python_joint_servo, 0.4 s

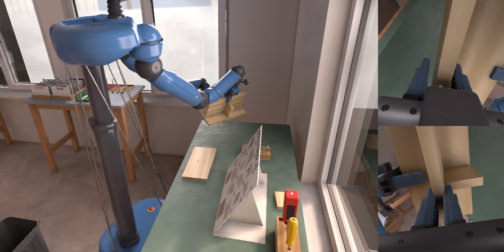R joints -16 43 67 28 -102 -160, 641 48 996, -2 47 -88, 5 -88 -47, 15. L joints 13 38 45 61 -95 -10, 641 148 914, 5 -88 -47, 4 -47 88, 37. Torso joints 695. Base. Camera -265 -1304 1648, 38 81 -46, 89 -45 -6
right.servo_j([-0.275, 0.757, 1.164, 0.485, -1.777, -2.786])
right.gripper.move(0.015)
left.servo_j([0.231, 0.665, 0.780, 1.065, -1.663, -0.179])
left.gripper.move(0.037)
torso.move(0.695)
base.move(0.000, 0.000, 0.000)

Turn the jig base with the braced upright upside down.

right.servo_j([-0.270, 0.752, 1.178, 0.500, -1.780, -2.785])
right.gripper.move(0.000)
left.servo_j([0.231, 0.658, 0.795, 1.065, -1.668, -0.173])
left.gripper.move(0.000)
